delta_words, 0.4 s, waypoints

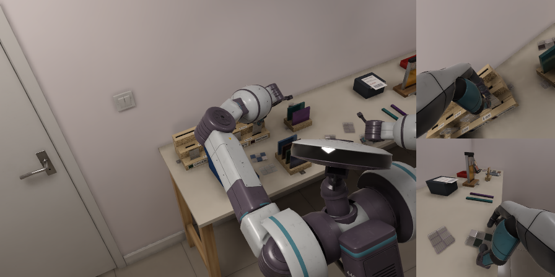R 642 1335 1371, -16 89 43, 93 -1 36, 33, tips 24 21 137, 24 94 139, 9 54 92. L 108 1241 1458, -12 99 -5, 42 1 -91, 1, tips 22 -44 153, 31 -65 155, 6 -67 155. Base. Camera 1361, -7 67 74, 99 11 0

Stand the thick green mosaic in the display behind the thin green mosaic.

R left 3 down 3 away 4 open 1t500500500i500500500m500500500 L left 3 down 9 away 5 ccw 1 close 1t501485495i499511495m500505497 B500500500
